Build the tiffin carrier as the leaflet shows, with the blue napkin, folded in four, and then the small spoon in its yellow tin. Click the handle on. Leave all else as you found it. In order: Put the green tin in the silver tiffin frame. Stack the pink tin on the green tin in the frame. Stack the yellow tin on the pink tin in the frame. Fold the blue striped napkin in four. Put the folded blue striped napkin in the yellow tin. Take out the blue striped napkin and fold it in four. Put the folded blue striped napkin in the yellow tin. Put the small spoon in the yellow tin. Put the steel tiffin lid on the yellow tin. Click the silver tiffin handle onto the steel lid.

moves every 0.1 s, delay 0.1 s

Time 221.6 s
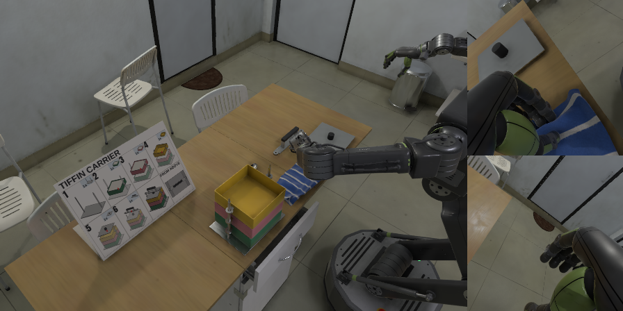C544 R680699591486598515431479569055t515512624i521581626m504582625r487582621l472584610e779661551 L588760502505600496432501427010t515468624i521444626m504443625r488443622l472443610e564676424

Lt500494500i500507499m500504501r500505500l501506499
Lt500498499i500508498m500505500r500505500l501505499
Lm500505500r500505500
Lt500499499m500505500r500504500
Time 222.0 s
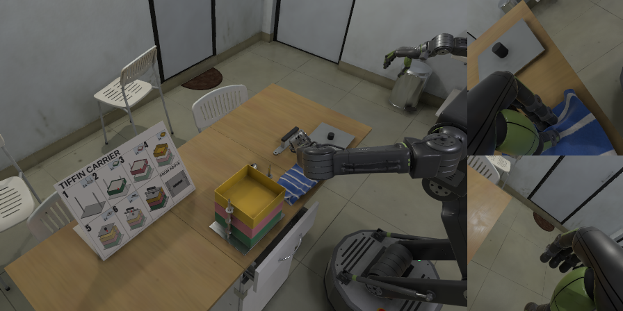C544 R680699591486598515431479569055t515512624i521581626m504582625r487582621l472584610e779661551 L588760502505600496432500427003t515467625i522450626m504449625r488450622l473450609e564676424

Lm500504501
Lt501491498i499505498m500499500
Lt502483495i498509496m500500499
Lt502478493i498511495m500501498
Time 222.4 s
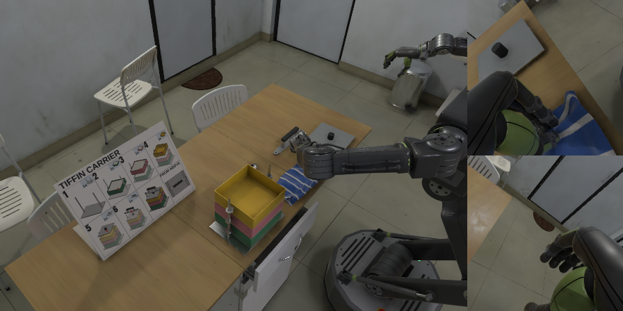C544 R680699591486598515431479569055t515512624i521581626m504582625r487582621l472584610e779661551 L588760502505600496432500427000t515467624i521452625m504453624r488453622l473451609e564676424

hold
hold
hold
L501495501
L502488503
